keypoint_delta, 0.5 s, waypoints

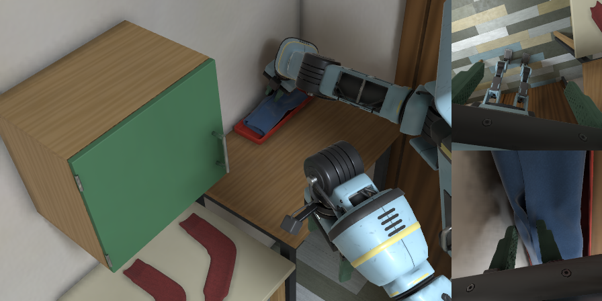R 58 1195 1506, -30 91 28, 69 40 -60, 27. L 114 853 619, 1 100 0, -34 0 94, 110. Base. Camera 1266, -6 69 72, 100 8 0

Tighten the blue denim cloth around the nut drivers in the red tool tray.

R498437498526521477537507467 L500500500 B500500500
